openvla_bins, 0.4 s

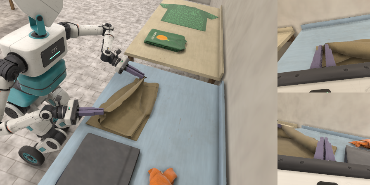R -188 94 1025, 100 -1 10, 8 67 -73, 3. L 20 -107 1304, 88 48 5, -29 61 -74, 10. Base. Camera 1668, 12 -74 -66

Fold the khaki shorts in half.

164 113 102 127 122 135 1 140 123 117 128 128 128 12 128 128 128
